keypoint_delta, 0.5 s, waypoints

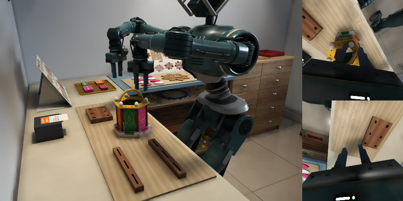R -183 303 1247, 1 100 0, -58 1 -81, 34. L -49 317 1052, 0 100 -1, 90 -1 -44, 34. Base. Camera 1294, 0 34 94, 100 1 0

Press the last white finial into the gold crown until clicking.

R501500500498500499498500499 L534453400508501497490501506 B499500500
